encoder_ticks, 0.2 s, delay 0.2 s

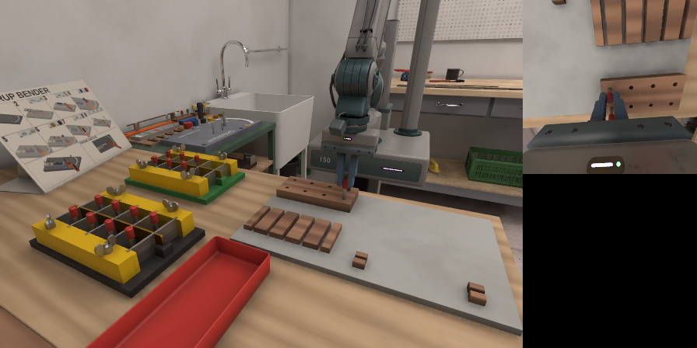R joints -25 18 -19 132 11 31 -2, 415 49 81, 0 0 -100, -1 -100 0, 12. Torso joints 504. Base. Camera 1043 167 371, -81 -43 -40, -46 89 -3
1762,2253,1830,3555,2174,2398,2024,12,504,0,0,2048

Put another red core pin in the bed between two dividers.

1750,2203,1810,3542,2138,2458,2048,0,504,0,0,2048
